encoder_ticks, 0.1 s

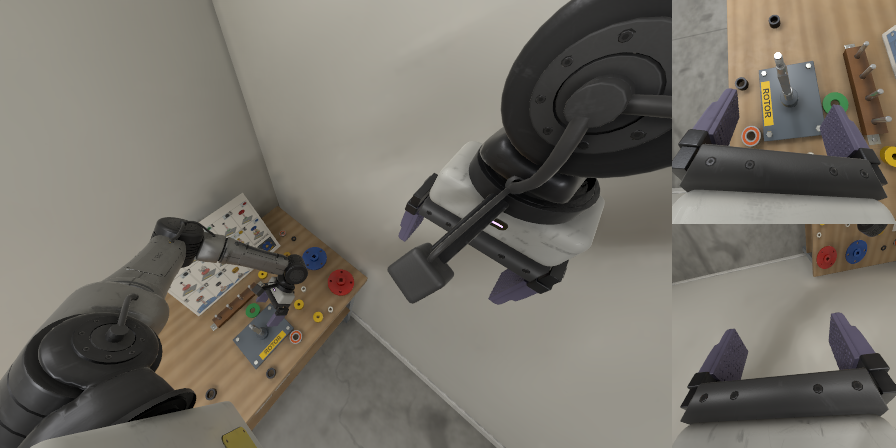R joints 133 14 -100 103 -49 83 -97, 379 27 743, 0 0 -100, 0 100 0, 94. L joints 27 54 -77 95 84 -96 20, 199 339 166, -81 1 -59, 21 94 -27, 94. Torso joints 703. Base. Camera 213 47 960, 41 37 -83, 67 -74 0
3565,2204,909,3216,1496,2998,940,94,2353,2666,1172,3130,3009,952,2273,94,703,0,0,2048

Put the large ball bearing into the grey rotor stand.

3565,2204,909,3217,1495,2997,940,94,2400,2574,1051,3099,2953,941,2291,94,704,0,0,2048
